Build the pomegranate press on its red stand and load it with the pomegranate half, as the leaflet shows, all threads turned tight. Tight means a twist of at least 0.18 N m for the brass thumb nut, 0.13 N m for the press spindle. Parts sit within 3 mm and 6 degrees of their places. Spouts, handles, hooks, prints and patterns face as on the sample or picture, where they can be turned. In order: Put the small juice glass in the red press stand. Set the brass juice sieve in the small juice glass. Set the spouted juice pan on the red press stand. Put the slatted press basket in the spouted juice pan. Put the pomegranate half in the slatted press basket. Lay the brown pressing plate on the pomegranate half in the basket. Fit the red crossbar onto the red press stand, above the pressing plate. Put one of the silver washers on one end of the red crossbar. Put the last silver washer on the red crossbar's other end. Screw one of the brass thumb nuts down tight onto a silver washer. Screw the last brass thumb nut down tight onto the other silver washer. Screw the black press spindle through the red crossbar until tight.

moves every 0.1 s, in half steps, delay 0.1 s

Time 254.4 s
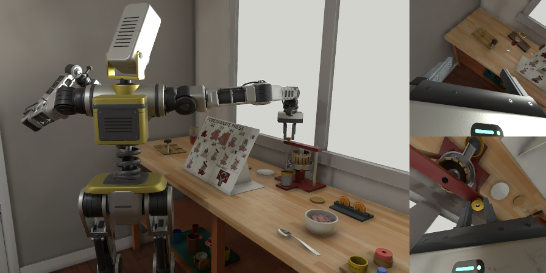C513 R599594625500600501400500509025e555535568 L366550674540564565585500447110e314566598

hold
hold
hold
R500500500500490500500
R500500500500458500500
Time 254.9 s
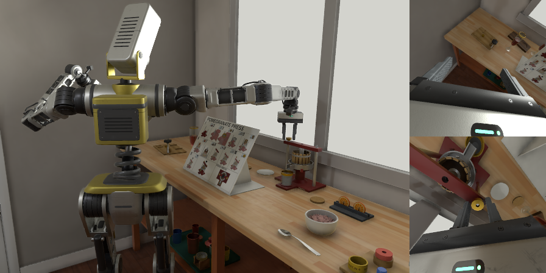C513 R599594625500600501400500508035e555535568 L366550674540564565585500447110e314566598

R500500500500424500500
R500500500499410498500
R500500500499410498500
R500500500500408500500
R500500500500416500500
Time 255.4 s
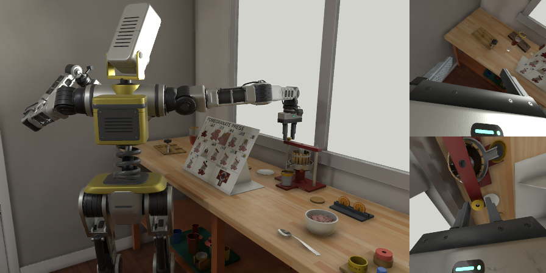C513 R599594625500600500416500446035e555535568 L366550674540564565585500447110e314566598

R500500500500452500500
R500500500500484500500
hold
R500500500
R500500500500502500480
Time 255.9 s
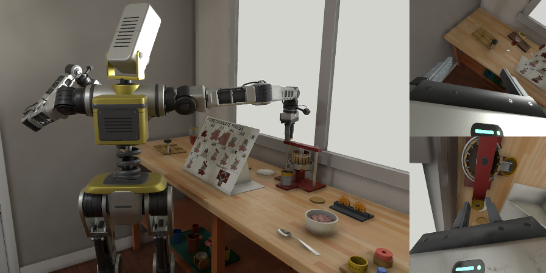C513 R599594625500600500444500417035e555535568 L366550674540564565585500447110e314566598

hold
hold
hold
R500500500500504500500
R500500500500514500500
R500500500500528500500
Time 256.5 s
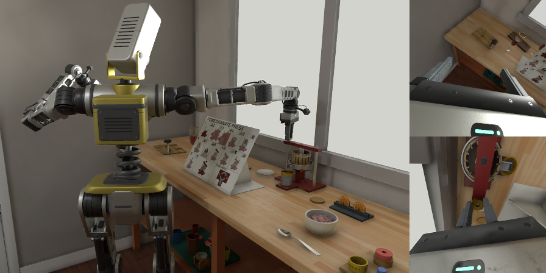C513 R599594625500600500443500418025e555535568 L366550674540564565585500447110e314566598

R500500500500536500500
R500500500500538500500
R502500499500538500500
R502500499500534500500
R500500500500522500500
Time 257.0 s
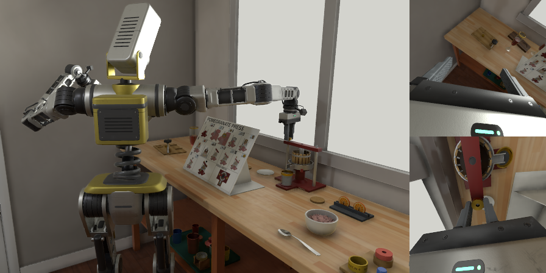C513 R599594625500600500423500436026e555535568 L366550674540564565585500447110e314566598

hold
R500500500
hold
R500500500500504500510
R500500500500504500509
hold
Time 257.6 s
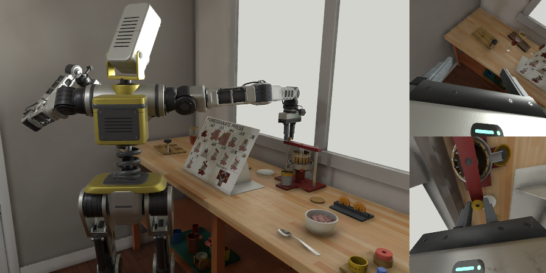C513 R599594625500600500419500441036e555535568 L366550674540564565585500447110e314566598

hold
R500500500500490500500
R500500500500452500500
R500500500500416500500
R500500500500400500500
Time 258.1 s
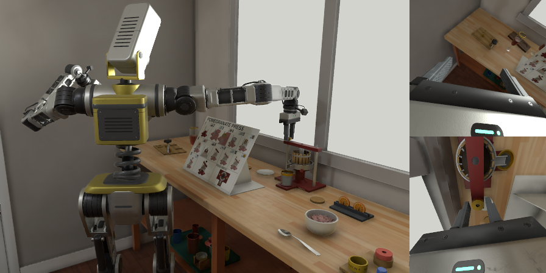C513 R599594625500600500435500424035e555535568 L366550674540564565585500447110e314566598

R500500500500398500500
R500500500502396499500
R500500500502396499500
R500498500499398498500
R500500500499398498500
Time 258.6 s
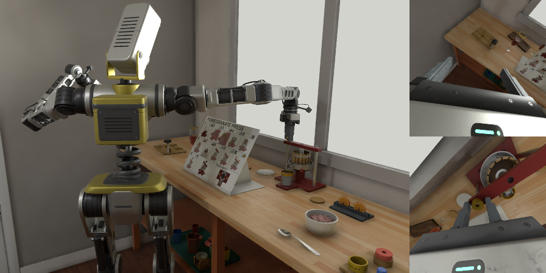C513 R599594625500600501527501404035e555534568 L366550674540564565585500447110e314566598

R500500500500396500500
R500500500500396500500
R501500502500396500500
R500500500500398500500
R500500500500398500500
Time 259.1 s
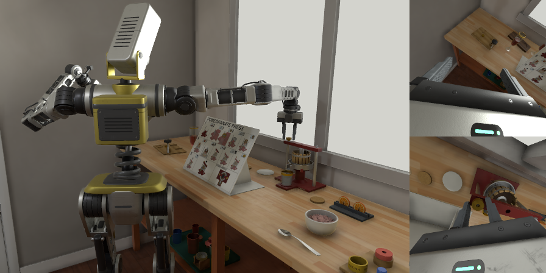C513 R599594625500600500595500469035e555535569 L366550674540564565585500447110e314566598

R500500500501396497500
R500500500502396499500
R500500500500398500500
R500500500499398498500
R500500500499396498500
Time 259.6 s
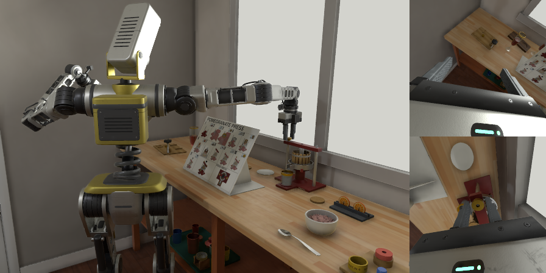C513 R599594625500600501579500562035e555535568 L366550674540564565585500447110e314566598

R500500500500396500500
R500500500500398500500
R500500500500398500500
R500500500499396498500
R500500500499396498500
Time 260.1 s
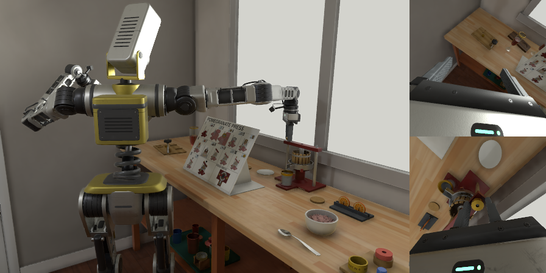C513 R599594625500600501492499600035e555535568 L366550674540564565585500447110e314566598

R500500500500406500500
R500500500500446500500
R500500500500482500500
hold
hold
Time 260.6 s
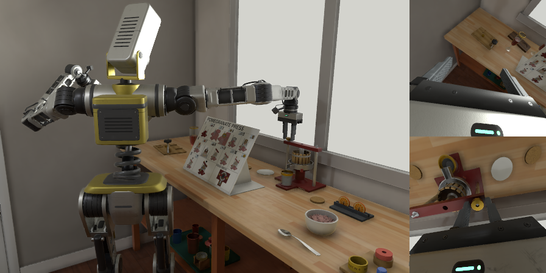C513 R599594625500600501441500581035e555535568 L366550674540564565585500447110e314566598

R500500500500502500480
hold
hold
hold
R500500500500510500500
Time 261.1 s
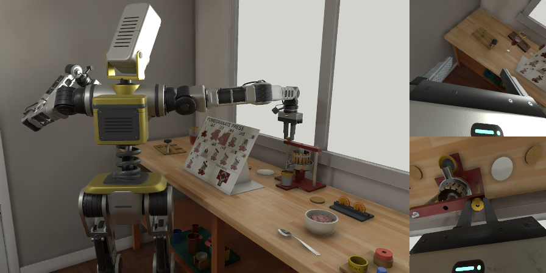C513 R599594625500600501442500581026e555535568 L367550674540564565585500447110e314566598

R500500500500548500500
R498500501500582500500e502506499
R500500500500476500500
hold
hold
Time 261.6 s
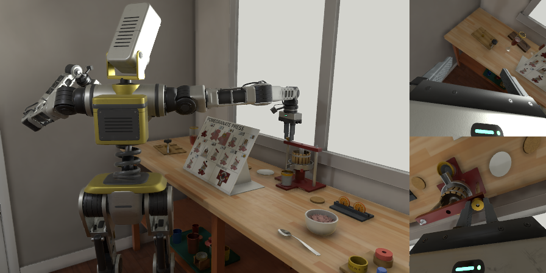C513 R599594625500600501449500586026e555535568 L367550674540564565585500447110e314566598

hold
hold
R500500500500508500500
R500500500500522500500
R500500500500532500500
R500500500500536500500
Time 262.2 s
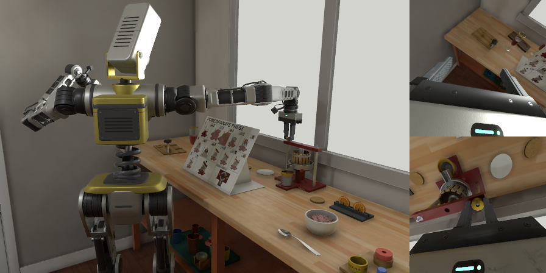C513 R599594625501600500452500588026e555535568 L366550674540564565585500447110e314566598

R500500500500538500500
R500500500501536502500
R500500500501524502500
hold
hold
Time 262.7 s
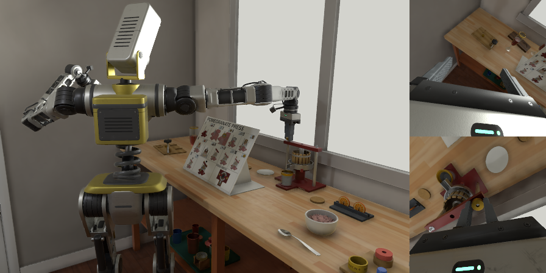C513 R599594625500600500475500597026e555535568 L366550674540564565585500447110e314566598

R500500500500502500500
R500500500500500500510
R500500500500500500509
hold
hold
R500498500500498500500
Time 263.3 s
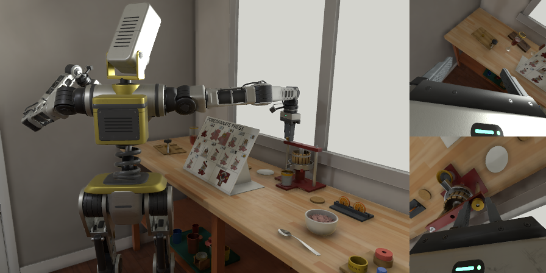C513 R599594625500600500476500597035e555535568 L366550674540564565585500447110e314566598

R500486500500486500500
R501470502501476497507
R500458504505476493500e497466486
R497454508510482488500
R497460513515502481500
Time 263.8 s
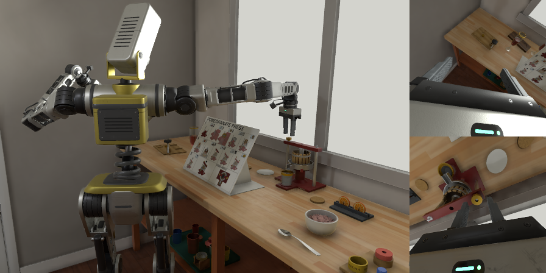C513 R599587626504600503461499592042e555532567 L367550674540564565585500447110e314566598

R496470518521524476500
R495472516524532477500
R496472515524532477500
R496472515522530478500
R496476513521528479500
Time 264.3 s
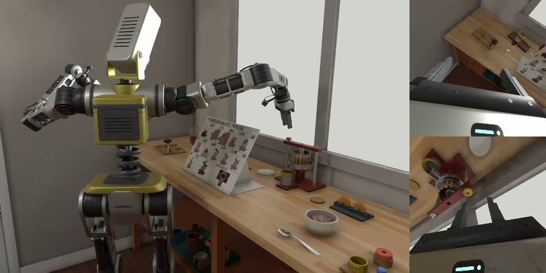C513 R598578630528594519480486597042e551517557 L366550674540564565585500447110e314566598

R497482508515522486500
R498488505511514490500
R500494504
hold
hold
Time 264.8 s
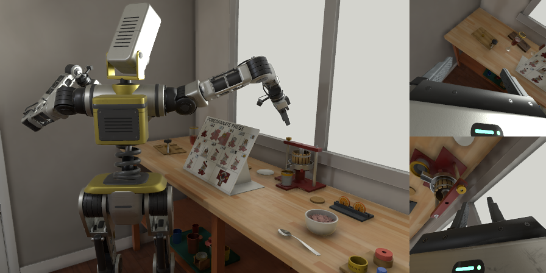C513 R597575632541588524492478597042e549511553 L366550674540564565585500447110e314566598

hold
B500500503
B500500514
B500500528
R497500504 L497500499 B500500542
B500500553
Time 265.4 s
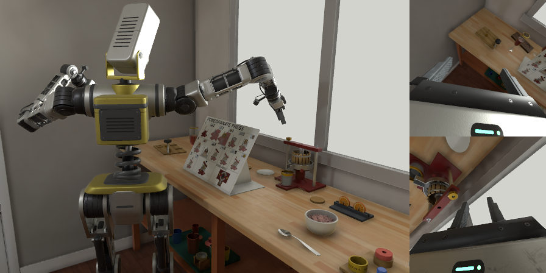C513 R592575642539588526486478597042e548512559 L359550670536564567588500452110e312566593

L497500499 B500500562
R500500500 B500500568
B500500571
R498500500 B500500570
B500500566
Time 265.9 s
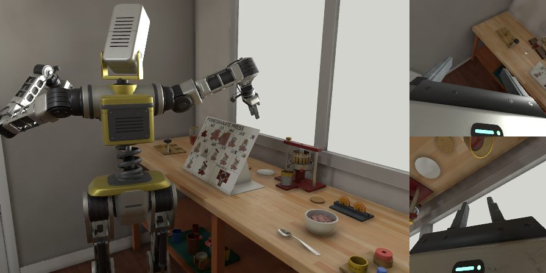C513 R563575681532588535463478590042e542512588 L330550649518564574597500476110e304566564

R500500500 B500500559
B500500550
R502500500 B500500538
R502500498 B500500524
R504500498 L502500502 B501500509
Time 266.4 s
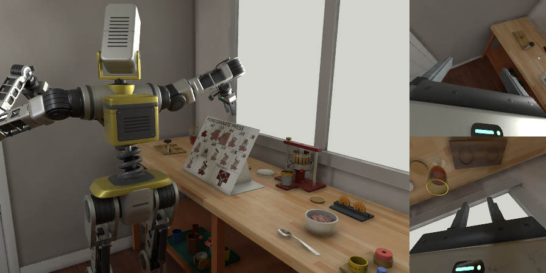C513 R534575705525588540446478581042e531512612 L312550629504564577600500495110e303566538

R504500498 B507500501
L502500502 B517500499
B528500500
B539500500
B548500500
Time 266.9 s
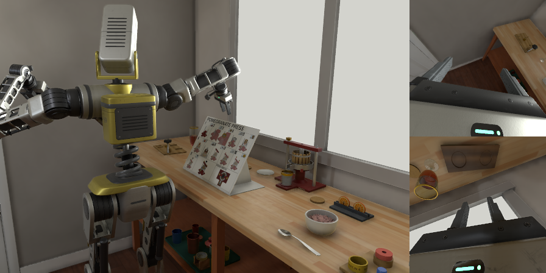C513 R529575712524588541445478581042e526512618 L307550636503564577600501495110e299566542

B555500500
B561500500
B564500501
B564500501
B562500500
